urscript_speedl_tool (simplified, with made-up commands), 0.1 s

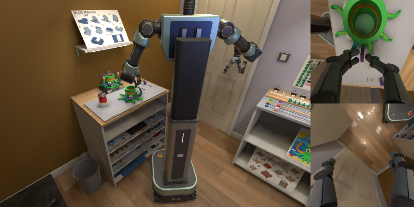R 753 547 1443, 0 100 0, -100 0 -7, 126, tips 0 -75 146, 12 74 147, -12 74 147. L -167 627 1324, 3 100 -3, -72 4 69, 13, tips 0 15 145, 12 -14 147, -12 -15 147. Base. Camera 1625, 1 54 84, 100 -1 0

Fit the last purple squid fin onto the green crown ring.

right: speedl(in_tool([0.000, 0.000, 0.000, 0.00, 0.00, 0.00]), a=5)
right: rq_move(0)
right: set_thumb([0.000, 0.000, 0.000])
right: set_index([0.000, 0.000, 0.000])
right: set_middle([0.000, 0.000, 0.000])
left: speedl(in_tool([0.002, -0.007, -0.131, 0.00, 0.00, 0.00]), a=5)
left: rq_move(228)
left: set_thumb([0.000, 0.000, 0.000])
left: set_index([0.000, 0.000, 0.000])
left: set_middle([0.000, 0.000, 0.000])
set_base([0.000, 0.000, 0.00])
